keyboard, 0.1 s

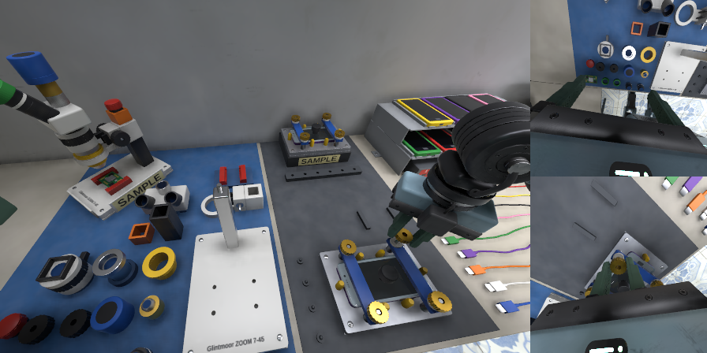R 259 337 183, -1 100 1, 85 1 -53, 27. L -305 147 103, -1 100 1, 100 1 3, 110. Base. Camera 412, 0 71 71, 100 0 0

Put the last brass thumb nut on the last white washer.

R> f2 x12
